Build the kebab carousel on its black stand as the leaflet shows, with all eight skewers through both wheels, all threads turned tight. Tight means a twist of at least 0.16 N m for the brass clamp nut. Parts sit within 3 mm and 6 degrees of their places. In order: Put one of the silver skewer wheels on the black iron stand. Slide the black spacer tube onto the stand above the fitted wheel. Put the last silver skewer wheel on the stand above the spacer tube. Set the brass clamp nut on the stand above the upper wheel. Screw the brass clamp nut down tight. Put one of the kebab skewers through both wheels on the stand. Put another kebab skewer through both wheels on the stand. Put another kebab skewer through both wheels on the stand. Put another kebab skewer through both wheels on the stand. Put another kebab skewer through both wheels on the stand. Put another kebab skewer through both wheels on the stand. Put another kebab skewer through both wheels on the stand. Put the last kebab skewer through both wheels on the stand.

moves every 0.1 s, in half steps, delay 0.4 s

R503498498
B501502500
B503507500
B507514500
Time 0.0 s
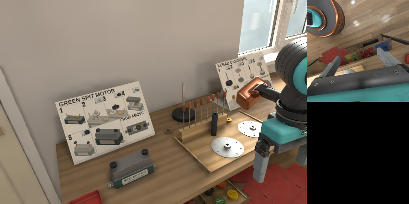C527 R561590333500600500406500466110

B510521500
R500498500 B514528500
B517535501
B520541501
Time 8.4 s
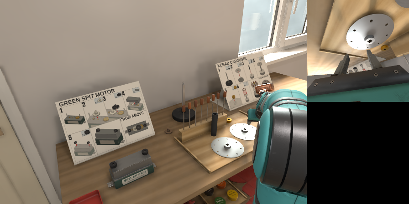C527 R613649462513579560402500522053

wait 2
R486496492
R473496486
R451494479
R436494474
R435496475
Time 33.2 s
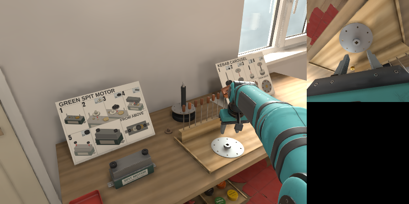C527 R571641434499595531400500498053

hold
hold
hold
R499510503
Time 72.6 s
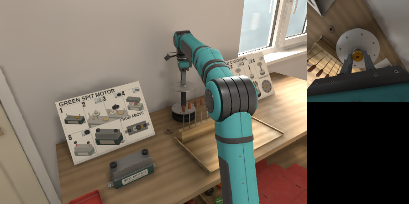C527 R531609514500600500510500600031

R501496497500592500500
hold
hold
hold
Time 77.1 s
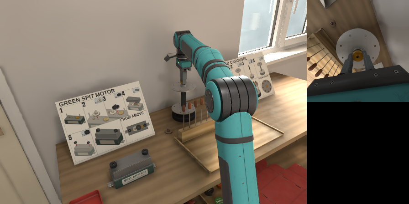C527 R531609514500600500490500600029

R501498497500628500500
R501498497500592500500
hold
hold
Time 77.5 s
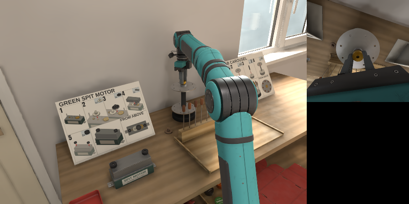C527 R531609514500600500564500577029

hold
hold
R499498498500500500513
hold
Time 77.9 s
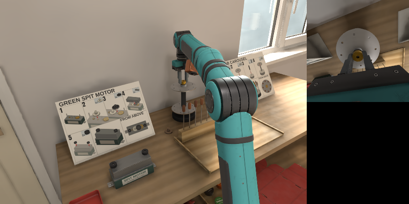C527 R531609514500600500593500537029

hold
hold
R500496496500494500500
R500496496500458500500
R500496496502414499500
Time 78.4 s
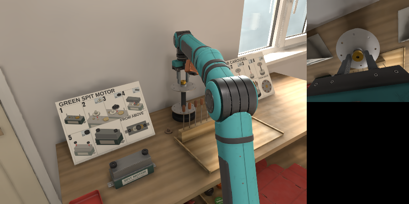C527 R531609514500600500593500537042

R499496498502382499500
R499496498502368499500
R499498498500366500500
R498498497500364500500
R498498497500364500500
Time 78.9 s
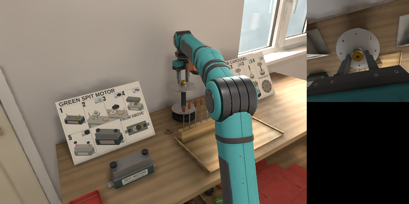C527 R531609514500600500584500554042

R498496497502364499500
R499496498502364499500
R501496497502366499500
R501498497502366499500
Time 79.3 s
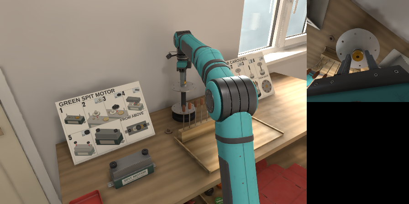C527 R531609514499600500523500597042

R501498497500366500500
R498498497500364500500
R498498497501372502500
R498496497501408502500
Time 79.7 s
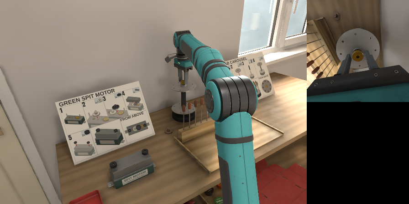C527 R531609514500600500447500585042

hold
hold
R499498498500496500460
R499498498500500500460
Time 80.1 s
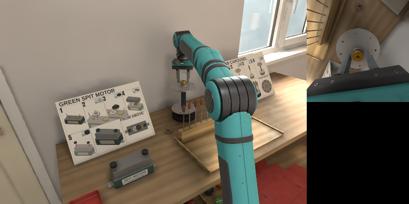C527 R531609514500600499403501523042

R499498498500500500460
hold
R499498498502508499500
R499498498502544499500
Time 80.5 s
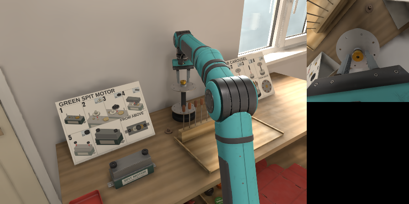C527 R531609514500600500400500501041

R499498498500586500500
R499498498500618500500
R499498498500630500500
R499498498500634500500
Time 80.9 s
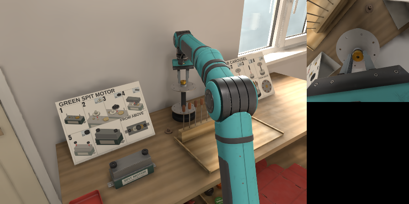C527 R531609514500600500400500502031

R501498497500636500500
R501498497500636500500
R501498497500636500500
R501498497500634500500
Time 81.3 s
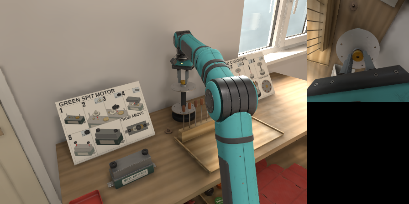C527 R531609514500600500417500556031

R501498497500634500500
R501498497500636500500
R501498497500636500500
R501498497500636500500
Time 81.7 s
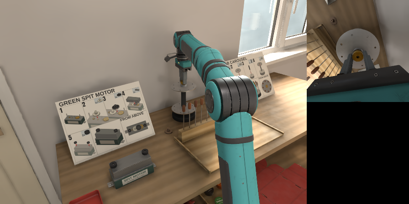C527 R531609514500600500481500598031

R501498497500628500500
R500498496500592500500
hold
hold
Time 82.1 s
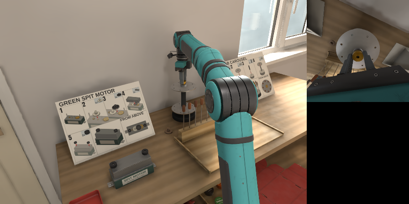C527 R531609514500600500556500583031

hold
hold
R500498496500500500511
hold
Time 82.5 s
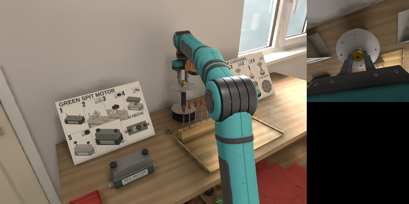C527 R531609514500600500592500538031

hold
R499496498
R499496498500492500500
R499496498500456500500
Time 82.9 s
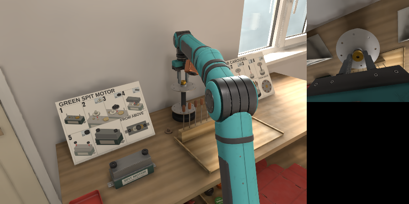C527 R531609514500600500593500537042

R499498498500414500500
R499498498500382500500
R499498498500368500500
R499498498500366500500
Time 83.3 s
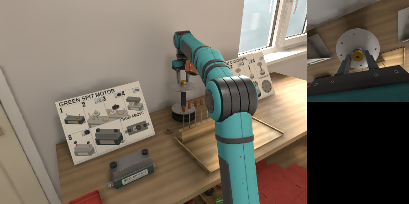C527 R531609514500600500592500539042

R500496496502364499500
R500496496502364499500
R500496496502364499500
R499498498502366499500
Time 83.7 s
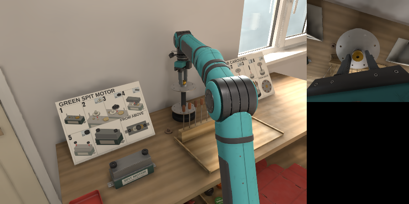C527 R531609514499600500550501587042

R499498498502366499500
R499498498500366500500
R498496497500364500500
R499498498500364500500
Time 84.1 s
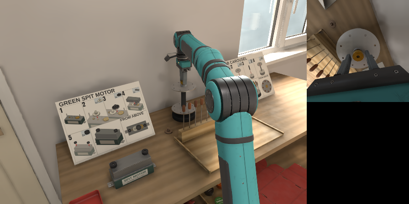C527 R531609514500600500473500596042

R499498498501372502500
R501496497501408502500
hold
hold
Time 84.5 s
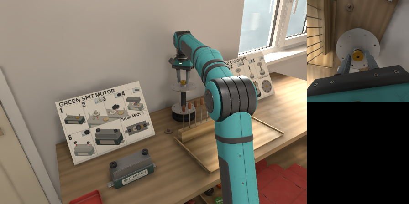C527 R531609514500600499413501550042

R498498497502498499460
R498498497502500499460
R498498497500500500470
R498498497500500500500
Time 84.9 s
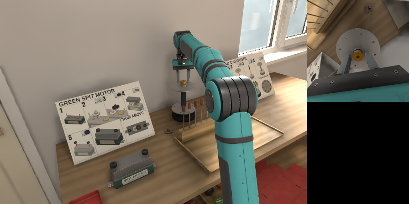C527 R531609514500600500400500502042

R501498497500508500500
R501498497500544500500
R501498497500586500500
R501498497500618500500
R498498497500632500500
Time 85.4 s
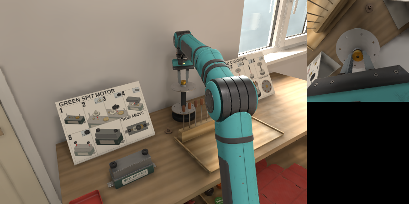C527 R531609514500600500400500501029

R498498497500634500500
R498498497500636500500
R498498497500634500500
R499498498500636500500
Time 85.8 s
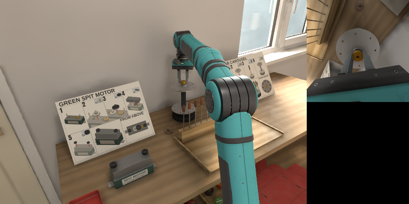C527 R531609514500600500408500539029

R499498498500634500500
R499498498500636500500
R499498498500636500500
R499498498500636500500
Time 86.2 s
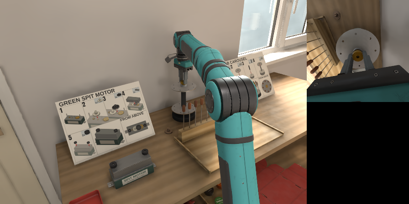C527 R531609514500600500462500592029

R499498498500634500500
R499498498500628500500
R499498498500592500500
R499498498500550500500
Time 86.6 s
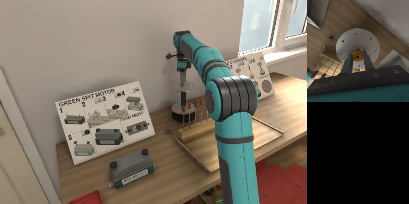C527 R531609514500600500539500592029

hold
hold
hold
hold
